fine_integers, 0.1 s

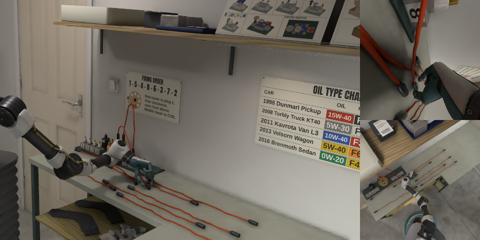R 379 -660 822, -62 -43 -66, 57 -82 1, 14, tips 15 26 124, 15 68 125, 6 43 74, -10 40 66, -22 39 59. Base. Camera -1340 -1064 1595, 96 15 -25, 17 -98 6
37853,-65960,82194,25307,7888,-11489,1429,1521,2624,12417,1502,6761,12547,592,4345,7381,-980,4046,6610,-2153,3880,5929,0,0,0

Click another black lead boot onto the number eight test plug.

37850,-65949,81335,25300,7893,-11471,1432,1589,2648,12421,1521,6691,12540,611,4333,7399,-983,4069,6591,-2134,3875,5933,20,14,0
